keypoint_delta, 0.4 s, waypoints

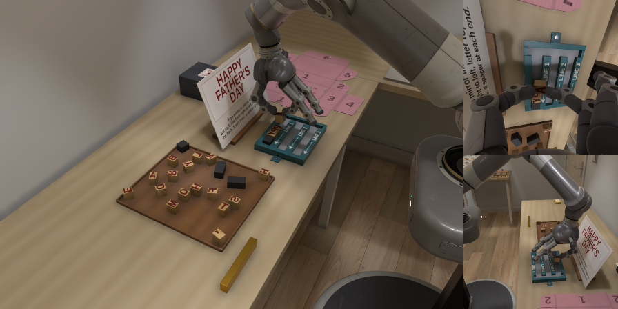R 141 626 967, 20 97 -11, 86 -23 -46, 16, tips 0 -22 158, 30 106 171, 0 18 160, -30 106 170. Camera 697, 0 63 78, 100 0 0

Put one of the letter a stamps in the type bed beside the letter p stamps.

R502505505512497493486505506t500503499i500500499m500495498r500500500
